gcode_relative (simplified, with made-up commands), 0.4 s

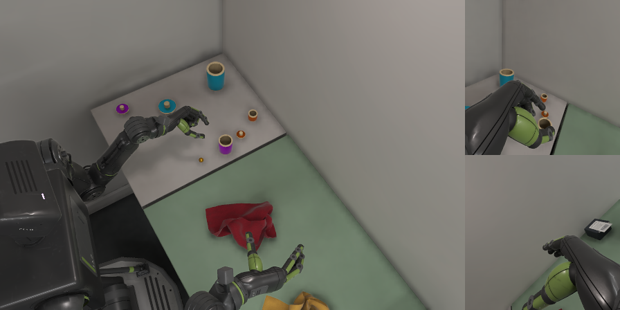R 510 -178 1210, 52 79 -33, 83 -56 -5, 96, tips 15 -12 123, 21 106 124, 4 106 125, -13 107 122, -28 104 102. L 488 309 997, 69 -37 -62, -55 -83 -12, 20, tips 15 -21 124, 16 -69 125, 6 -44 74, -10 -40 66, -21 -39 59. Base. Camera 303 -426 2118, 19 47 -86, 94 -33 2

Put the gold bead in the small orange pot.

T2 G91 G1 X-21.0 Y-5.8 Z-91.2 A0.0 B8.0 C-2.7 S18.8
T2 M100 (thumb) -1.5 6.9 2.2
T2 M100 (index) -1.9 -12.8 2.8
T2 M100 (middle) 0.0 0.0 2.4
T2 M100 (ring) 0.0 0.0 2.0
T2 M100 (little) -0.2 1.2 2.0
